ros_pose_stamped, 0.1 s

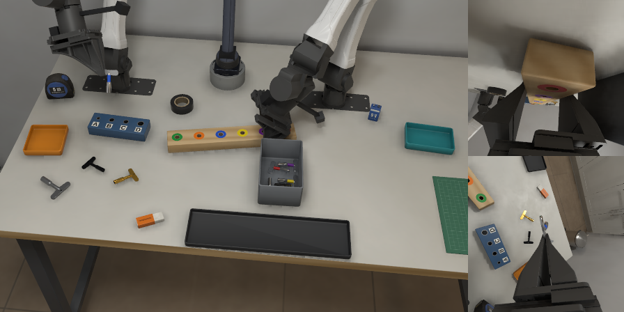R 318 -239 1084, 60 27 -76, 80 -15 58, 2. L 229 125 834, 12 -60 -79, 98 20 0, 52. Camera 1241 132 1855, -67 -6 -74, -10 100 1
right_pose: {position: {x: 0.3182, y: -0.2389, z: 1.0839}, orientation: {x: 0.683, y: 0.642, z: 0.330, w: 0.113}}
right_gripper: {position: 0.0020}
left_pose: {position: {x: 0.2289, y: 0.1249, z: 0.8340}, orientation: {x: 0.599, y: 0.732, z: -0.208, w: 0.251}}
left_gripper: {position: 0.0518}

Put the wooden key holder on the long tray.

right_pose: {position: {x: 0.3186, y: -0.2391, z: 1.0838}, orientation: {x: 0.685, y: 0.639, z: 0.330, w: 0.115}}
right_gripper: {position: 0.0000}
left_pose: {position: {x: 0.2257, y: 0.1271, z: 0.8370}, orientation: {x: 0.599, y: 0.734, z: -0.209, w: 0.244}}
left_gripper: {position: 0.0414}
